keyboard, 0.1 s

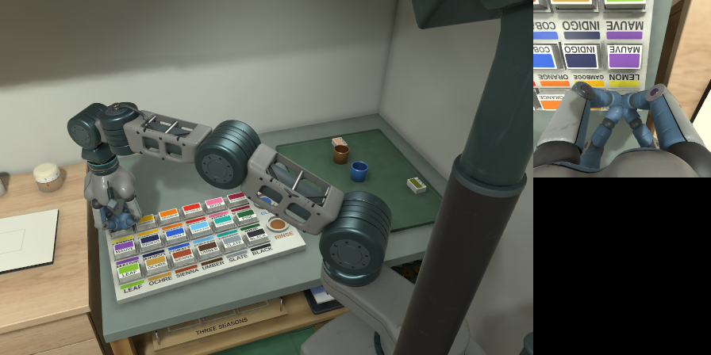R -335 727 758, 1 100 0, -92 1 40, 6, tips 0 -14 152, 10 0 152, 0 11 152, -10 0 151. Base. Camera 774, 0 62 79, 100 0 0

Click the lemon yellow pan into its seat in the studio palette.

> r7 x6
